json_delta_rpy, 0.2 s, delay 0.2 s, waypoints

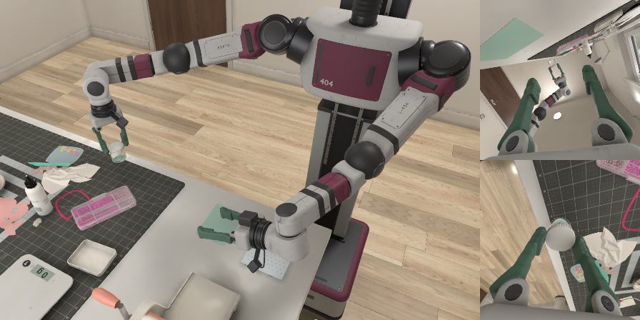R 384 -609 845, 1 3 -100, 89 -46 0, 47. L 518 -173 856, -6 -95 -30, 97 -12 19, 75. Camera 988 136 1563, -66 -34 -67, -45 89 0

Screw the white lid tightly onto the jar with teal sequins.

{"right": {"position": {"x": 0.3, "y": -1.7, "z": -27.7}, "rotation": {"roll": -1.4, "pitch": 0.6, "yaw": 0.0}, "grip": 0.36}, "left": {"position": {"x": -0.7, "y": 0.1, "z": 0.6}, "rotation": {"roll": 0.3, "pitch": -0.6, "yaw": -0.2}}}
